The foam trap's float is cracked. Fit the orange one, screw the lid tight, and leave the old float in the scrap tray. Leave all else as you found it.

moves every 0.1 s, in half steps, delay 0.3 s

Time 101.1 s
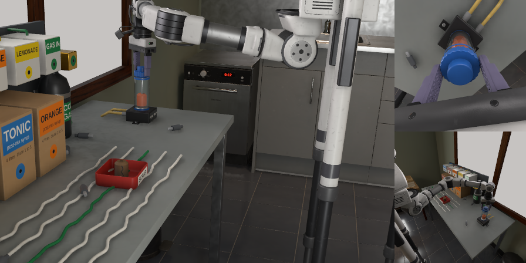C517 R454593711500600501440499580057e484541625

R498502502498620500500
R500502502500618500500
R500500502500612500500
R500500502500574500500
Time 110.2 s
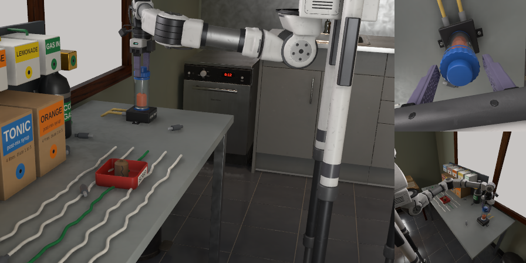C517 R454593711500600500519500598067e484543626

R500500500500380500500
R500500500500380500500
R500500500500380500500
R500500500500380500500
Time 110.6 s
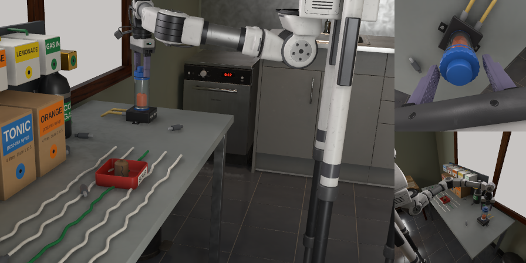C517 R454593711500600500441500581067e484542625

R500500500498380500500
R500500500498380500500
R500500500500380502500
R500500498500380502500
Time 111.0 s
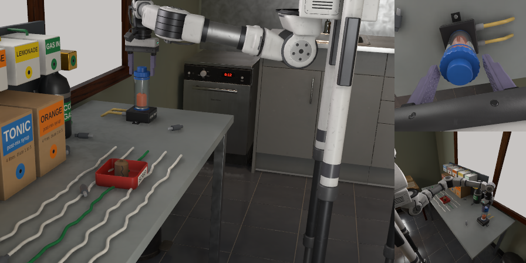C517 R454593711500600500401500512067e484539625

R500500498500380500500
R500500500500380500500
R500500500500380500500
R500498500500382502500
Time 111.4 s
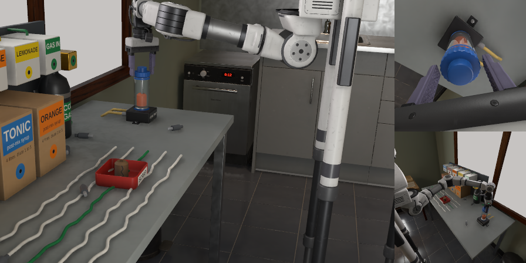C517 R454593711500600500424500435067e485537626

R500500500500380500500
R500500500500380500500
R500500500500380500500
R500500500498380500500
